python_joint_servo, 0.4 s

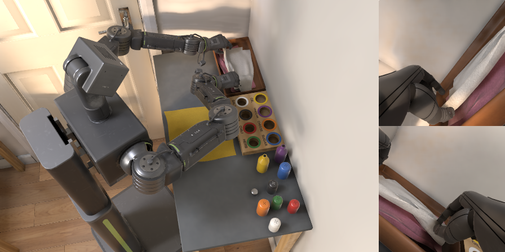R joints 79 -1 -113 72 17 -78 123, 627 61 40, 49 2 -87, 83 -31 46, 0, tips 13 34 103, 14 46 104, 6 37 53, -9 36 47, -18 35 43. L joints 65 41 -84 73 11 -22 57, 713 223 40, 50 5 -86, -81 37 -45, 15, tips 13 -19 104, 12 -58 105, 6 -37 62, -8 -34 55, -18 -33 50. Torso joints 687. Base. Camera -51 -666 1311, 27 45 -85, 80 -59 -6
right.servo_j([1.370, -0.024, -1.974, 1.265, 0.300, -1.364, 2.148])
right.gripper.move(0.000)
right.move_thumb(0.013, 0.034, 0.103)
right.move_index(0.014, 0.046, 0.104)
right.move_middle(0.006, 0.037, 0.053)
right.move_ring(-0.009, 0.036, 0.047)
right.move_little(-0.018, 0.035, 0.043)
left.servo_j([1.127, 0.712, -1.471, 1.270, 0.188, -0.383, 0.990])
left.gripper.move(0.015)
left.move_thumb(0.013, -0.019, 0.104)
left.move_index(0.012, -0.058, 0.105)
left.move_middle(0.006, -0.037, 0.062)
left.move_ring(-0.008, -0.034, 0.055)
left.move_little(-0.018, -0.033, 0.050)
torso.move(0.687)
base.move(0.000, 0.000, 0.000)

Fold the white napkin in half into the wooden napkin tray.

right.move_thumb(0.014, 0.044, 0.100)
right.move_index(0.016, 0.037, 0.100)
left.servo_j([1.206, 0.740, -1.550, 1.315, 0.307, -0.410, 0.932])
left.gripper.move(0.016)
left.move_thumb(0.013, -0.020, 0.104)
left.move_index(0.012, -0.059, 0.105)
left.move_little(-0.017, -0.033, 0.050)
